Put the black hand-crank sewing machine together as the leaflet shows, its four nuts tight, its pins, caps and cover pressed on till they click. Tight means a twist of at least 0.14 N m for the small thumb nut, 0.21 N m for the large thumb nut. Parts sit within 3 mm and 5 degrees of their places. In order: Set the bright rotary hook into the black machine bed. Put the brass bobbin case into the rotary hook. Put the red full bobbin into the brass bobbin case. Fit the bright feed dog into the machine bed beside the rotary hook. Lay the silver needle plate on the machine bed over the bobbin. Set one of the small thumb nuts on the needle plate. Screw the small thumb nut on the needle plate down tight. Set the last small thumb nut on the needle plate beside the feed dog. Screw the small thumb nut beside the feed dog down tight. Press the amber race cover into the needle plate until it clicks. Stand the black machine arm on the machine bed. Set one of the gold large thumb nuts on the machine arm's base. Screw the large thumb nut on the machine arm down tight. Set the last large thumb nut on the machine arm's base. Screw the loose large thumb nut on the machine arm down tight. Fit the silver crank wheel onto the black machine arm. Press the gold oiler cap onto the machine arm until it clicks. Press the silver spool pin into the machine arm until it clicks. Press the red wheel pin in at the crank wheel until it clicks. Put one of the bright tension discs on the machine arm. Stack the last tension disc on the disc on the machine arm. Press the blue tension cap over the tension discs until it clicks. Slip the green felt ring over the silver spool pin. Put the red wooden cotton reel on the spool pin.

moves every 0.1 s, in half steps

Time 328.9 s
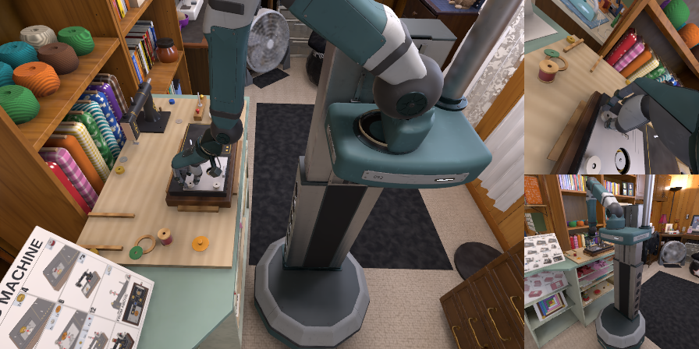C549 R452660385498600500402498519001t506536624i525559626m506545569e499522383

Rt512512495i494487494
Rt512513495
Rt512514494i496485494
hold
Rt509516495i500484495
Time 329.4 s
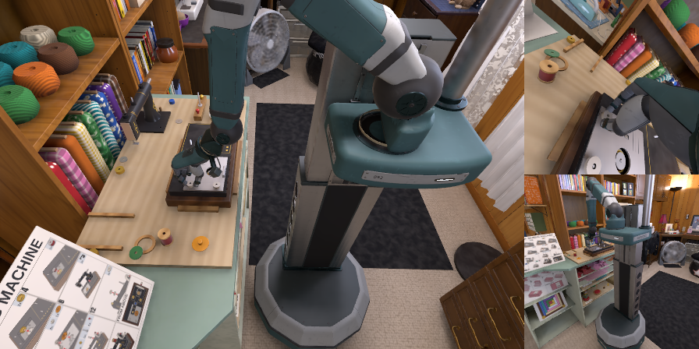C549 R452660384498600500402498519006t515532624i515562626m506545569e499522383

Rt502498500i499501500
Rt501495500i500504500
Rt499495500
Rt494497500i504502500
Rt489501500i510498500
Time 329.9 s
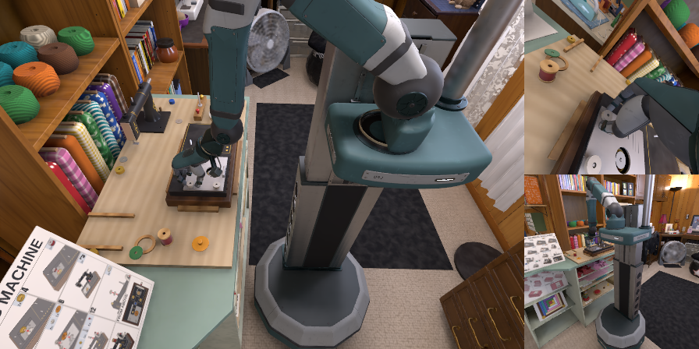C549 R452660384498600500402498519013t513528624i517567626m506545569e499522383

Rt486505500i513494500
Rt489507500i511492499
Rt497509500i504491499
Rt506513499i496488497
Rt511515497i492485495
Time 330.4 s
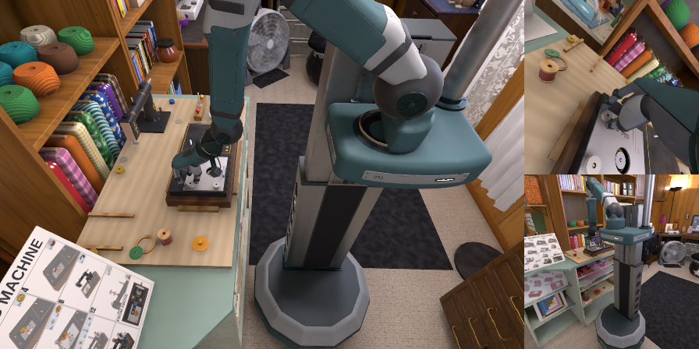C549 R452660384498600500402498519000t503537624i529557625m506545569e499522383

Rt512509498i493488496
Rt512509498i494489496
Rt512509498
Rt512511497i495488495
Rt512512495i495487494
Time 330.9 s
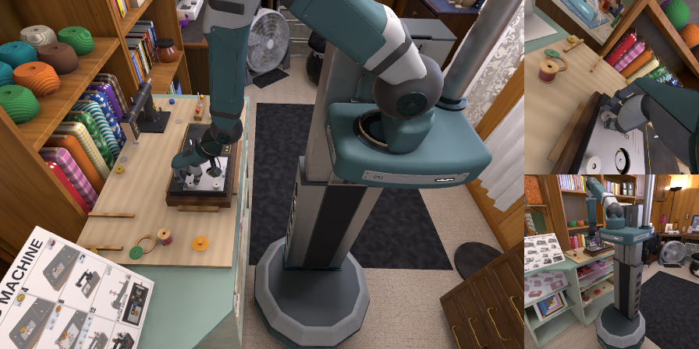C549 R452660384498600500402498519002t506535625i524560626m506545569e499522383

Rt512513495
Rt512514495i496485494
R505502522
Rt509516494
Rt503499500i499500500
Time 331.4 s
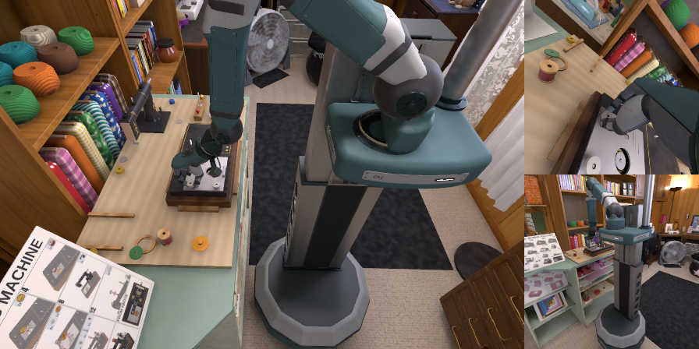C549 R452660385498600500402498519006t515532624i516562626m506545569e499522383

Rt501496500i499503500
Rt500495500i499504500
Rt498496499i502502499
Rt492499499i508500499
Rt486504500i512496500
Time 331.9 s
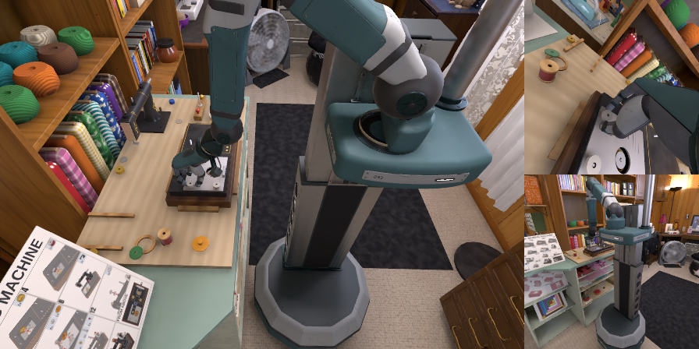C549 R452660385498600500402498519013t514528624i518566625m506545569e499522383

Rt486507500i512493500
Rt493508500i507492500
Rt503511499i499489498
Rt510514498i494486496
Rt512514498i493485495
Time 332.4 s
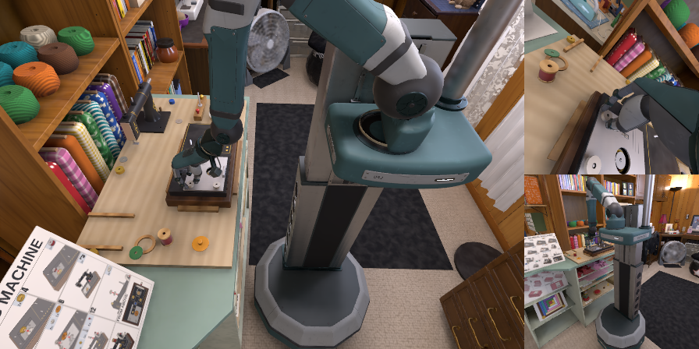C549 R452660384498600500402498519000t504537624i527557625m506545569e499522383

Rt512509499i494489496
Rt512509498
Rt512510497i494488495
Rt512511496i494488494
Rt512512495i494487494
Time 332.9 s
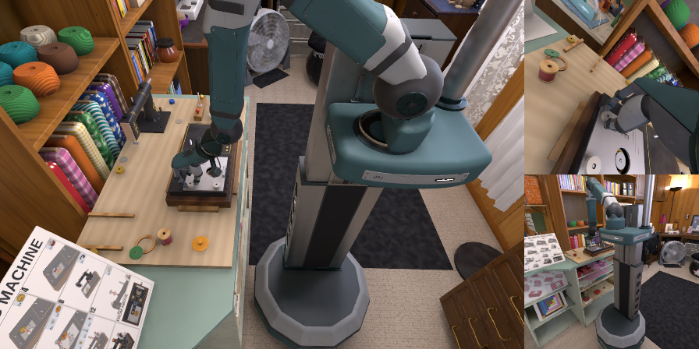C549 R452660384498600500402498519003t507534624i522561626m506545569e499522383

Rt512513495
Rt512515494i497485494
hold
Ri500484495
Rt502497500i499501500
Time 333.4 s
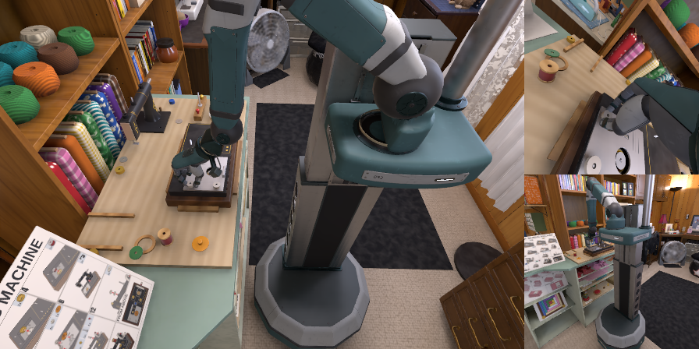C549 R452660385498600500402498519006t516533624i516563626m506545569e499522383

Rt501494500i499504500
Rt499495500
Rt493497500i505501499
Rt488502500i511498500
Rt485506500i513494500
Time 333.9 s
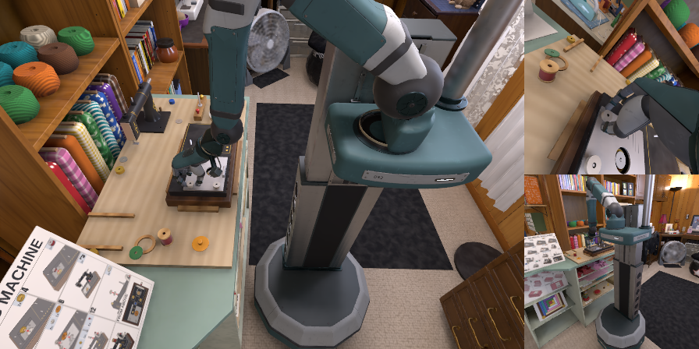C549 R452660385498600500402498519011t508529624i523565626m506545569e499522383

Rt490508500i510493500
Rt499510499i502490498
Rt507513498i495487496
Rt512515497i493485495
Rt513509499i494489497
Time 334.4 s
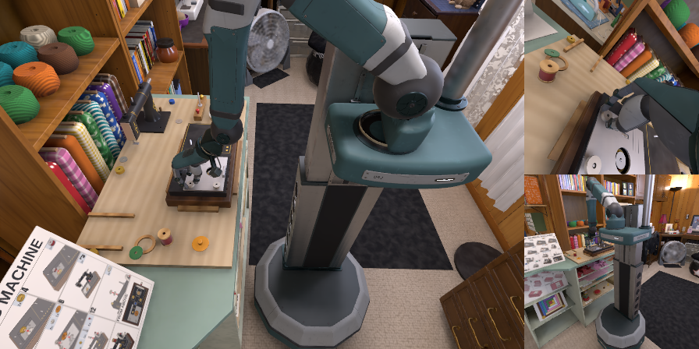C549 R452660384498600500402498519000t504537624i527558625m506545569e499522383

hold
Rt512510497i494489495
R505504520t512511496
Ri494487494
Rt512513495i495486494
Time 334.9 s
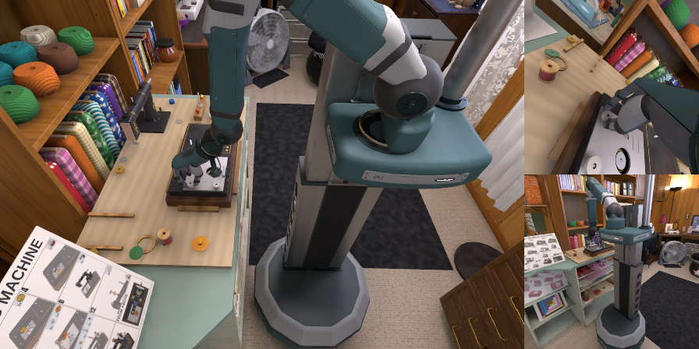C549 R452660384498600500402498519004t508534624i522561626m506545569e499522383

Rt512514495
Ri497484494
hold
Rt503498500i497500500
Rt502495500i500503500
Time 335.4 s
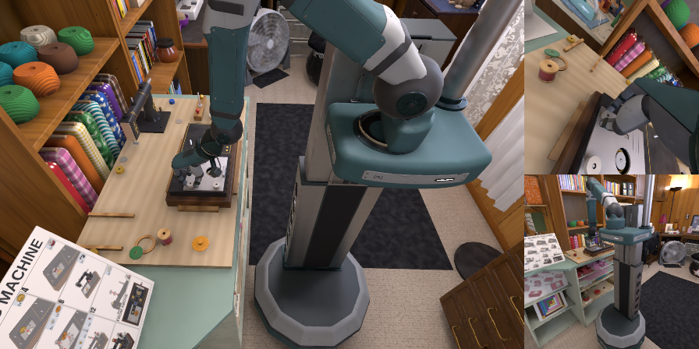C549 R452660385498600500402498519008t516532624i515564626m506545569e498522383

Ri500504500
Rt496497499i503502499
Rt490500499i509499499
Rt486504500i513495500
Rt487506500i512493500
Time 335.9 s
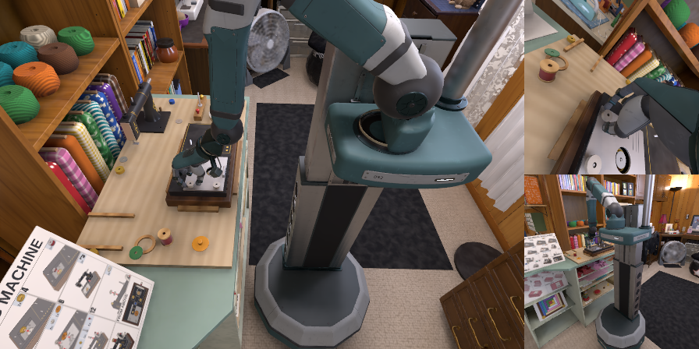C549 R452660385498600500402498519010t505530624i526564626m506545569e498522383

Rt495509500i505492500
Rt504512499i497488498
Rt511515498i493485496
Rt513509499i493488496
hold
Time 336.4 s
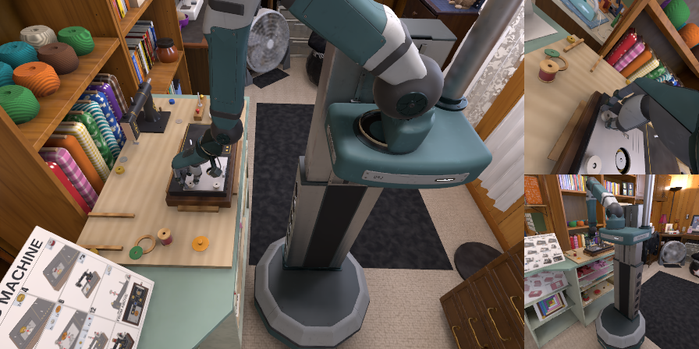C549 R452660384498600500402498519000t505537624i526558626m506545569e498522383

Rt512509498
Rt512510497i495488495
Rt512512496i495487494
Rt512513495i495487494
Rt512514495i496485494
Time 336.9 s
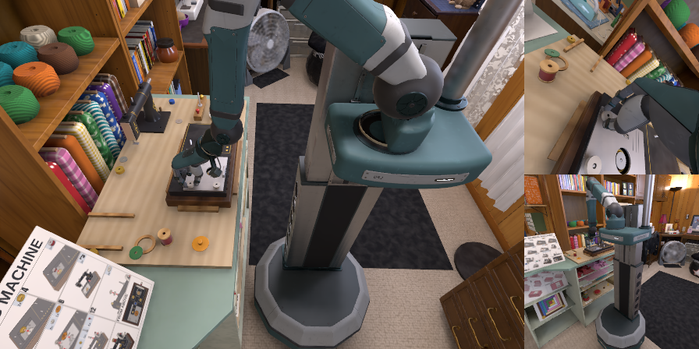C549 R452660384498600500402498519004t510534624i521562626m506545569e498522383

Rt511515494i496484494
hold
Rt504499499i497500499
Rt502497500i500502500
Rt501495500i500504500
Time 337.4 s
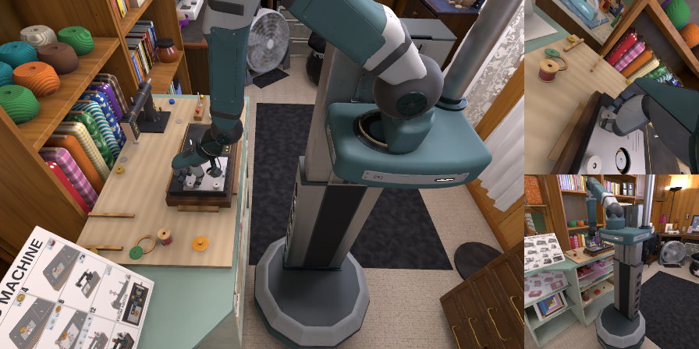C549 R452660384498600500402498519009t516531624i515565626m506545569e498522383

Rt498496500i501502500
Rt492498500i506500499
Rt487503500i511496500
Rt486506500i513494500
Rt491508500i508493500
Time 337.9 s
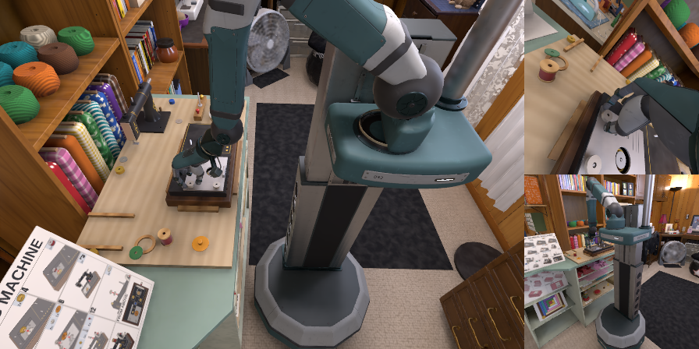C549 R452660385498600500402498519009t505530624i526564626m506545569e498522383

Rt501510499i501490498
Rt509514498i495486496
Rt512515497i493484495
Rt512509499i494488496
Rt512509498
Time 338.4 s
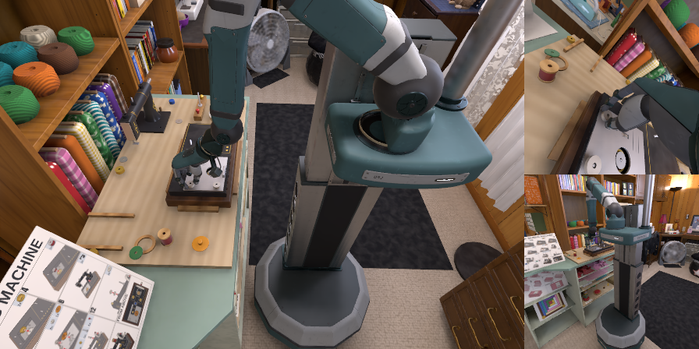C549 R452660384498600500402498519000t505537624i527558626m506545569e498522383

Ri494488495
Rt512511496i494488494
Rt513512496i494487494
Rt513513495i495486494
Ri496485494
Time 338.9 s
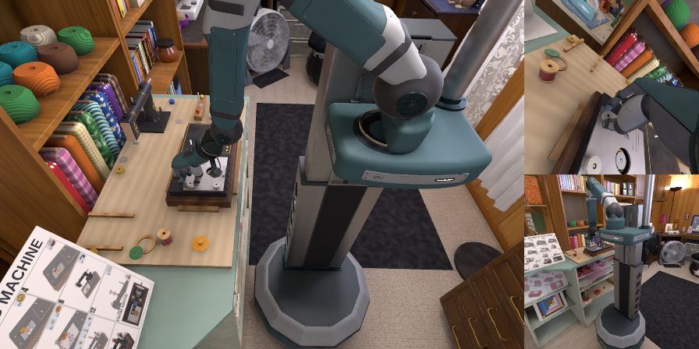C549 R452660384498600500402498519004t510534624i521561626m506545569e498522383

Rt511515494i497484494
hold
Rt503498500i498501500
Rt501495500i499504500
Rt499495500
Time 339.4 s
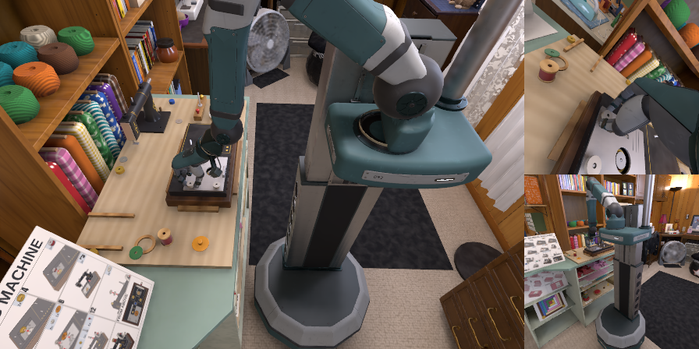C549 R452660384498600500402498519010t516530624i515566626m506545569e498522383

Rt495497499i504501499
Rt489501499i510498499
Rt486505500i513495500
Rt488507500i510493500
Rt496509500i503491499
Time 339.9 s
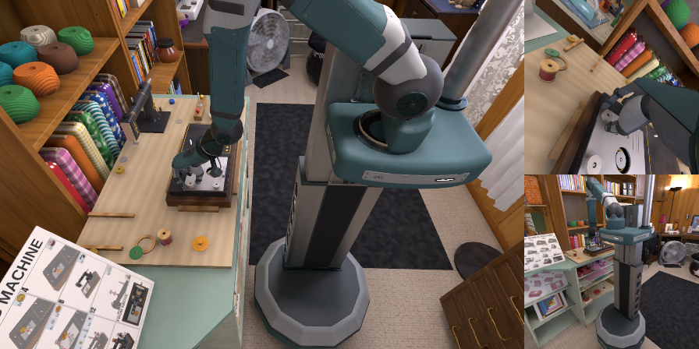C549 R452660385498600500402498519005t501533624i529561626m506545569e498522383

Rt506513499i497487497
Rt511515498i493485495
Rt513509499i494488496
Ri494489496
Rt513509498
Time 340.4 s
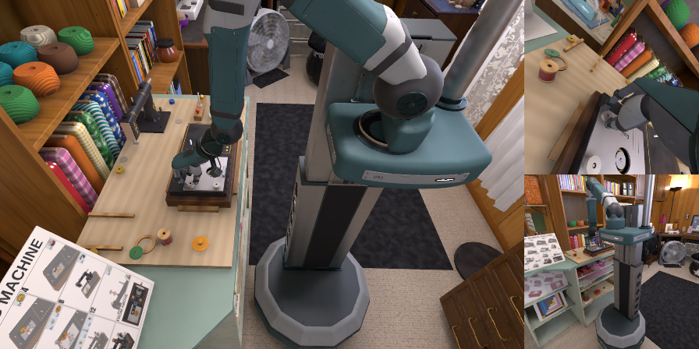C549 R452660385498600500402498519000t505537624i526559626m506545569e498522383

Rt512510497i494488495
Rt512511495
Rt512512495i494486494
Rt512514495
Rt511515495
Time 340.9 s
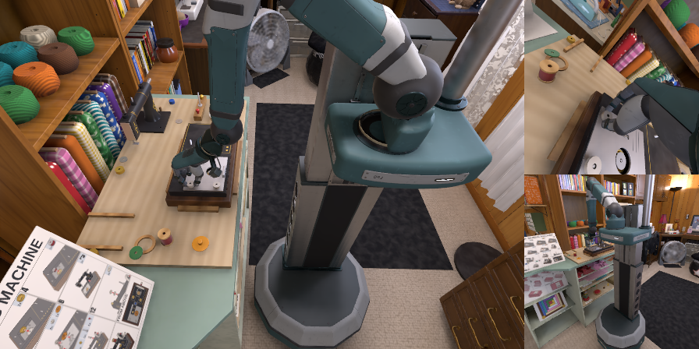C549 R452660384498600500402498519006t512533624i517562626m506545569e498522383

hold
Rt503499499i498500499
Rt502496499i498503499
Rt501495499i498504499
Rt498496500i502502500
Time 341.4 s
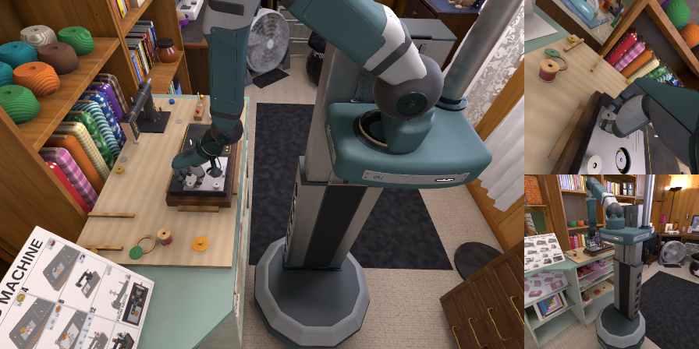C549 R452660384498600500402498519011t516529623i515566625m506545569e498522383

Rt491499500i507500500
Rt486503500i512496500
Rt486507500i512493500
Rt493508500i507492499
Rt503511499i500489498
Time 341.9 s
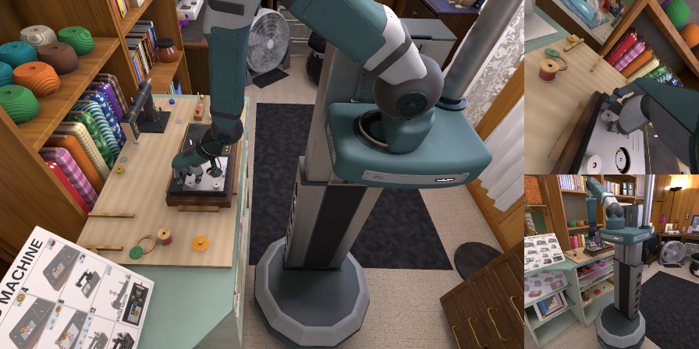C549 R452660385498600500402498519003t501534624i529560625m506545569e498522383

Rt510514498i494486496
Rt512514497i493485495
Rt512509499i494489496
Rt512509498
Rt512509497i494489495
